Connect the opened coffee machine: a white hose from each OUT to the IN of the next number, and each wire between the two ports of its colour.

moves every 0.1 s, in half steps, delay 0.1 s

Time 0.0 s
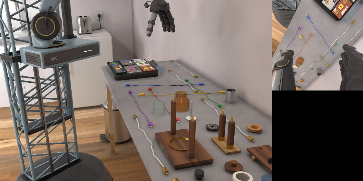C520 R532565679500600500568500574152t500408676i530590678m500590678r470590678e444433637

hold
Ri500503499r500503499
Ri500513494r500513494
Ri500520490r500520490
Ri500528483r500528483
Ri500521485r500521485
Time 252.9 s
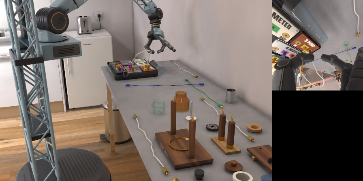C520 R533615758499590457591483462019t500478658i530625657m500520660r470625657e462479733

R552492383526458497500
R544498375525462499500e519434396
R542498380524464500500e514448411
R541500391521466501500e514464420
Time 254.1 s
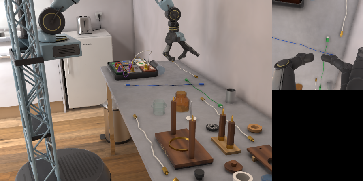C520 R560613695509599508596489527019t500478658i530625657m500520660r470625657e477459678

R540528384514478507500e547544434
R540534379513478506500e550552419
R542536376513478506500e552562401
R542538370514480509500
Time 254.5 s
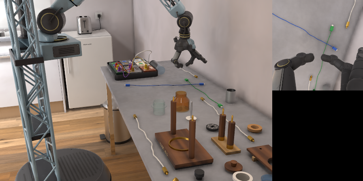C520 R568619672502598519591491541019t500478658i530625657m500520660r470625657e487467663

R542540370514480509500
R542542371512480508500
R542542371512480508500
R542540374512482508500
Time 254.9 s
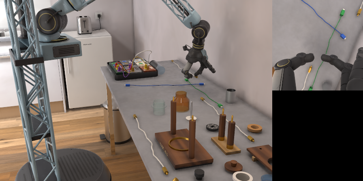C520 R576627646492596527584492554019t500478658i530625657m500520660r470625657e496484641

R540538379509482509500
R533532398507484508500
R524524427505490504500
R515514454504494502500
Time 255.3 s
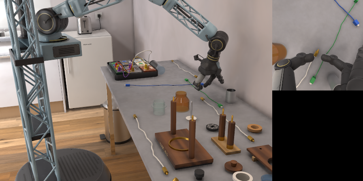C520 R584635621482593533577493564019t500478658i530625657m500520660r470625657e503507625

R509508476502496501500
R506504487
R503502495
hold
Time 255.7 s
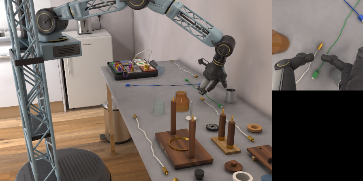C520 R586637614480592534575492566019t500478658i530625657m500520660r470625657e504516621

hold
hold
R497518507
R493538514501498503500
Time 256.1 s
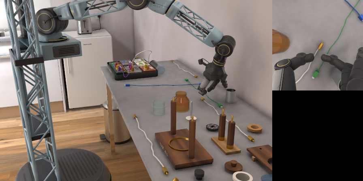C520 R586637614480592534575492566019t500478658i530625657m500520660r470625657e504516621

R492548516
R496542509
R496522503
R497510501
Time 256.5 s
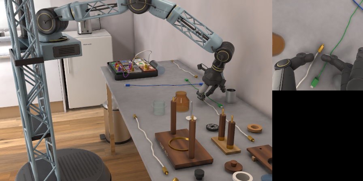C520 R585645616478592534574493567019t500478658i530625657m500520660r470625657e506521621

hold
hold
hold
R500502500
R500506500
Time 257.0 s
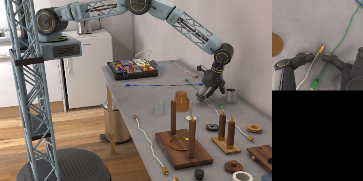C520 R585646617478592534574493567019t500478658i530625657m500520660r470625657e506522621

R500508500
R502508501
R502508501499500497500
R500508500
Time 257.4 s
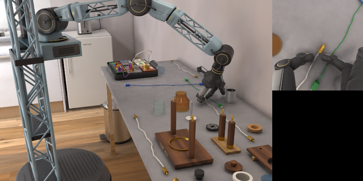C520 R585648617478592534574493567019t500478658i530625657m500520660r470625657e506523621

R500506500
R501506498
R500508500
R500506500
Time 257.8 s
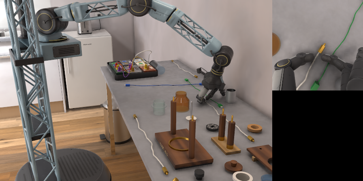C520 R585650616479592533574492567019t500478658i530625657m500520660r470625657e506523621

R500506500
R500506500
R498508499
R500500500t500499501
hold
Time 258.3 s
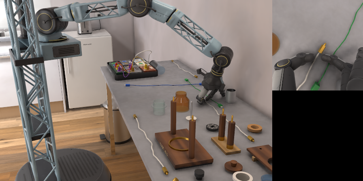C520 R585650616479592533574492567019t500478657i530625657m500520660r470625657e506524621

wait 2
Rt500499501
hold
Rt500503501m500497500
Rt500505501m500495500
Rt500505500m500495500
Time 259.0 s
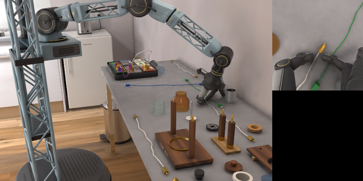C520 R585650616479592533574492567019t500478658i530625657m500520660r470625657e506524621

R499502502t500504500m500495500
Rt500504500m500495500
Rm500495500
Rt500503500m500495500
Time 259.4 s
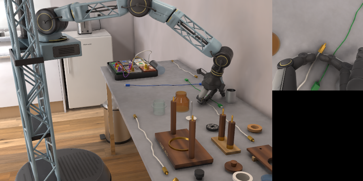C520 R585650616479592533574492567007t500483658i530625657m500513660r470625657e506524621

Rt500504500m500495500
Rt500504500m500494500
Rt500504500m500494499
Rt500505500m500494499
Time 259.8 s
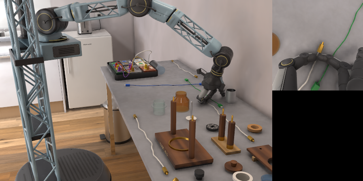C520 R585650616479592533574492567000t500486658i530625657m500509661r470625657e506524621

Rt500501499m500496498
Rt500504497i500498502m500492495r500498502
Rt500507495i500494505m500487492r500493506
Rt500508495i500492507m500486491r500491508
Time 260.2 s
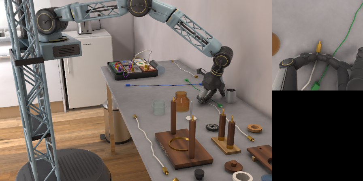C520 R585650616479592533574492567000t500487659i530624657m500508662r470625657e506524621

Ri500492506r500491507
Ri500492506r500492506
Ri500492506r500491507
Ri500492505
